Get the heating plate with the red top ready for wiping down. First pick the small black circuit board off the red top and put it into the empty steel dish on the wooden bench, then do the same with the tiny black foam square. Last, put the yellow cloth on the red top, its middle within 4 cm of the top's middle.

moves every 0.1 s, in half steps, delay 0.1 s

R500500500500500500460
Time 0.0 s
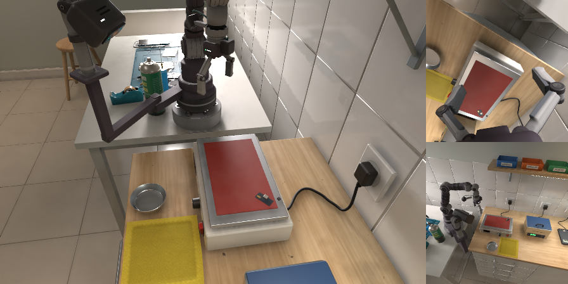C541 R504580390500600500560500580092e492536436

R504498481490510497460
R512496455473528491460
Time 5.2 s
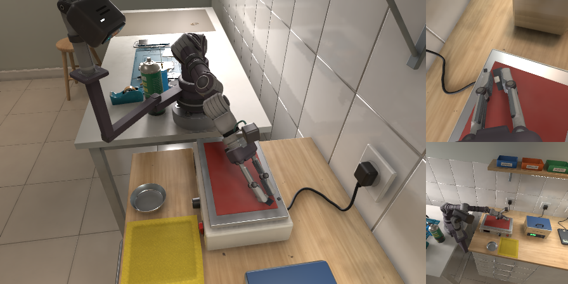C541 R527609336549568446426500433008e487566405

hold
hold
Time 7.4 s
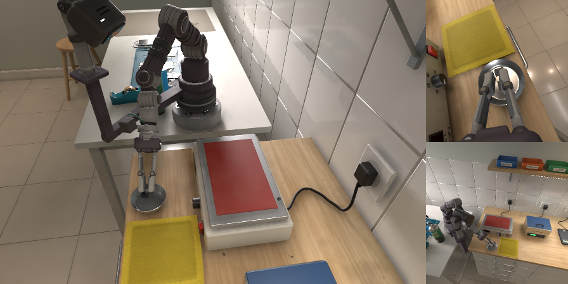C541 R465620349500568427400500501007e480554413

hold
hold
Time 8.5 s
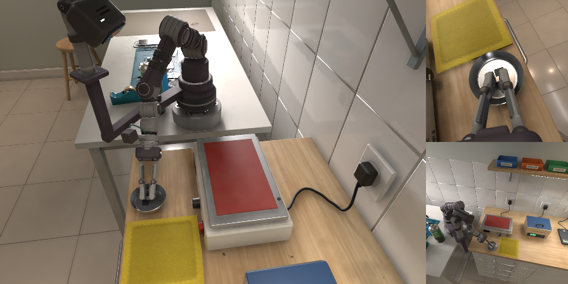C541 R465626350500568427400500500007e480558410

R500500500
hold
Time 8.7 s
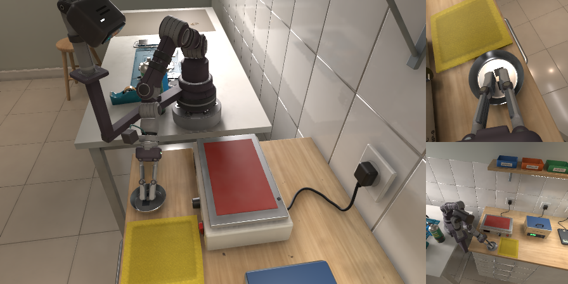C541 R465626350500568427400500500009e480558410

hold
hold
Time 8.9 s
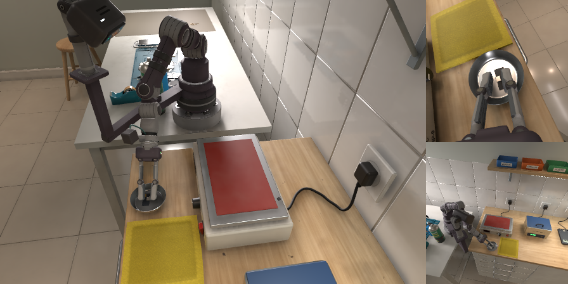C541 R465626350500568427400500500015e480558410

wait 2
R508470499500494500500
R518436496498486500507
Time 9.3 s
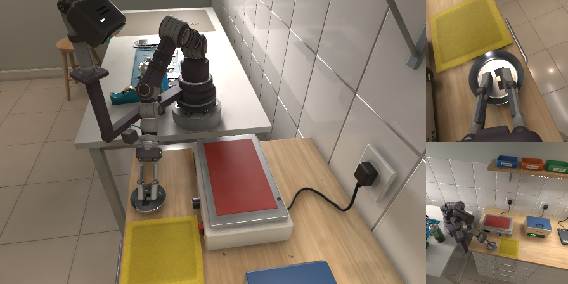C541 R465626350500568427400500500015e480557410

R529402493498478500500
R543388492496472500500
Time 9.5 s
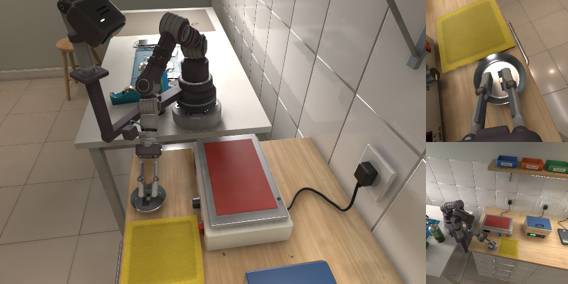C541 R467620349503568427400500496016e481552413

R569396487496464500500
R597416482494456499500
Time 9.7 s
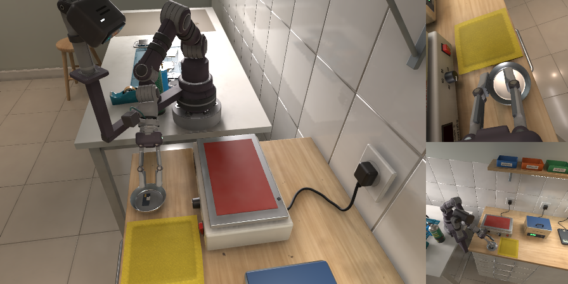C541 R471610348509567426401500487022e482548417

R620448476494450499500
R632474475494450497500
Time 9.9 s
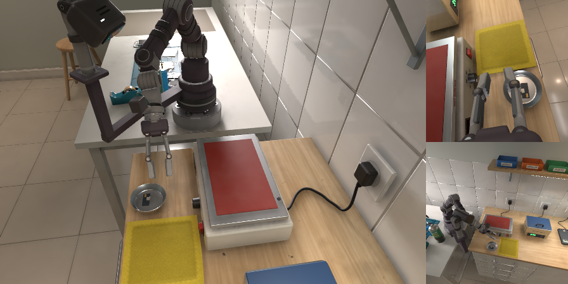C541 R480603347520566427404500474022e484547418

R638490472496450496500
R640498474496448496500
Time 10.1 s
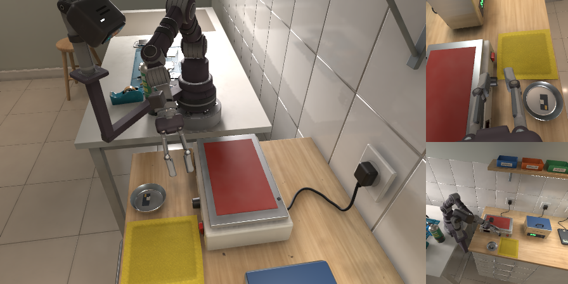C541 R492601344531565430409500459022e485548416

R642500474496448496500
R640504474494450497500e512554459
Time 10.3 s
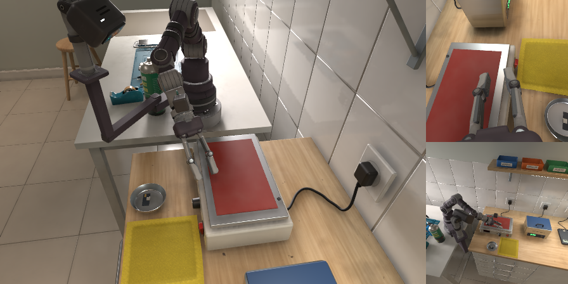C541 R504601342542564435416500445022e487552413

R634512474495452494500e508568455
R620520476495458494500e509586453
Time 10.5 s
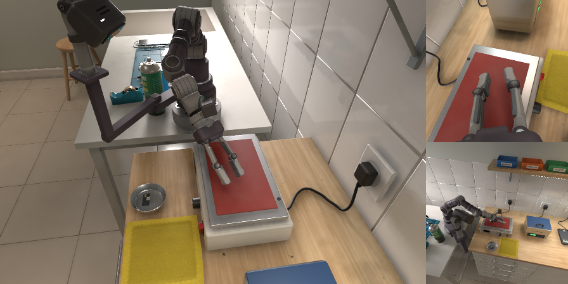C541 R517601340552562442426499433022e488557409

R595530480498468496500e514590460
R567534485498478496500e517582472
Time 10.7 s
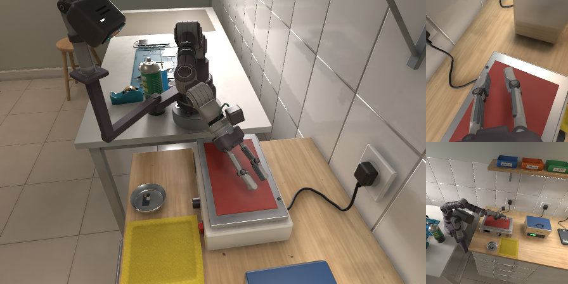C541 R527603338560561448435500424022e489565406

R537526492500488498500e513556485
R516514496
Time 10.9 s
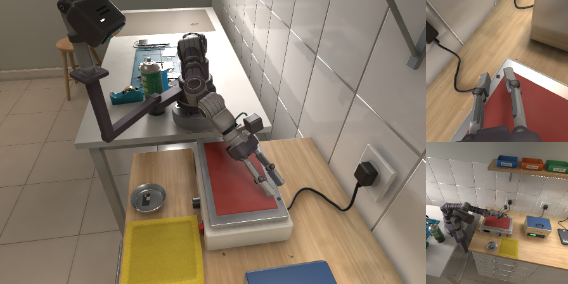C541 R533606337563561452440500420022e491571404

hold
hold
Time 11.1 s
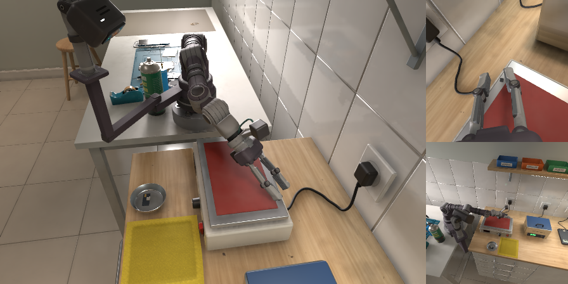C541 R534607337564561453441500419022e491572403

hold
R500502500500500500494
R498506498
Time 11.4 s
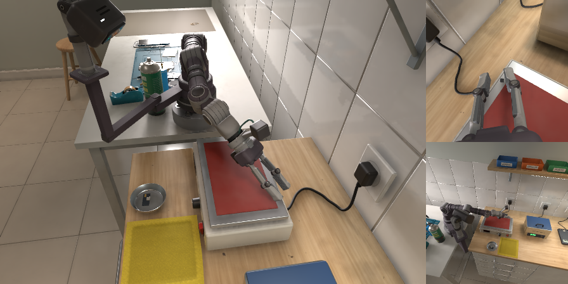C541 R534607337564560453441500419022e491572403

R498510498500498498500
R498512498
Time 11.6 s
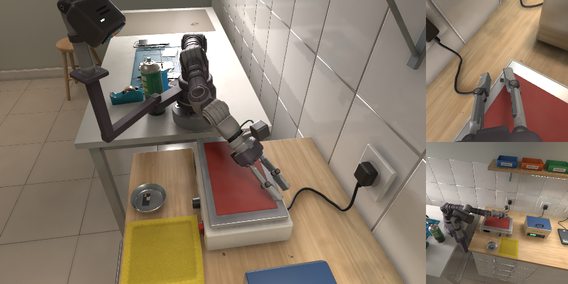C541 R534607336564561453441500419017e491573403

R498512500
R500512500
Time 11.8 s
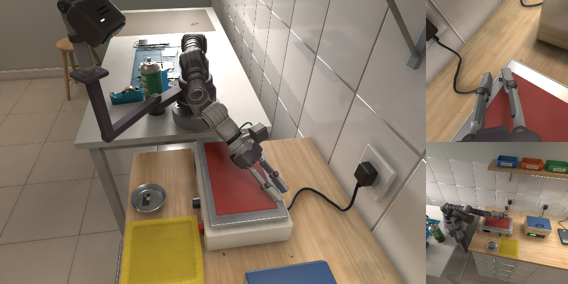C541 R533609336565560453441500419016e491574403

R500512500
R500500500
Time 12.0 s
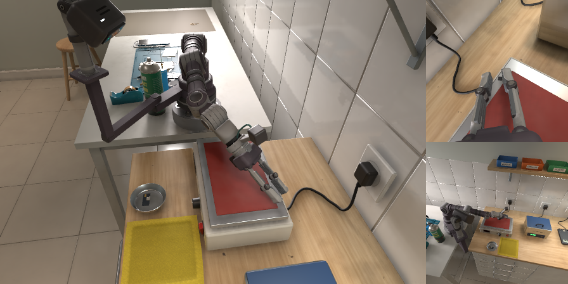C541 R533609336565560453441500419016e491574403

hold
hold
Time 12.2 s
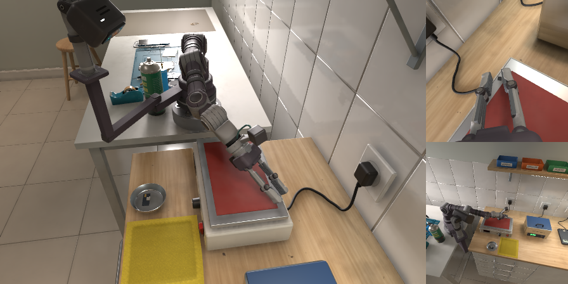C541 R533609336565560453441500419016e491574403

hold
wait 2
R500500500500500500491
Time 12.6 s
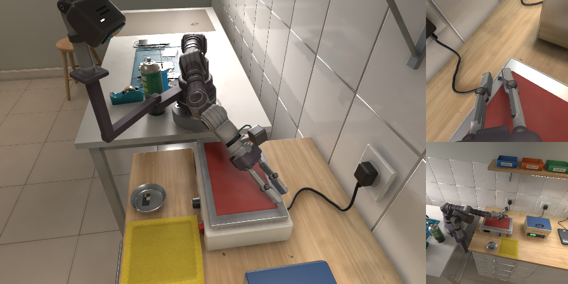C541 R533609336565560453441500419016e491574403

hold
hold
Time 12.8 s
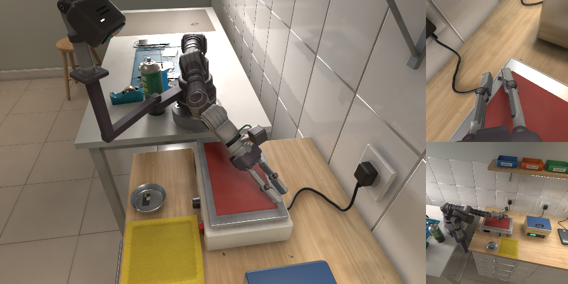C541 R533609336565560453441500419011e491574403

hold
hold
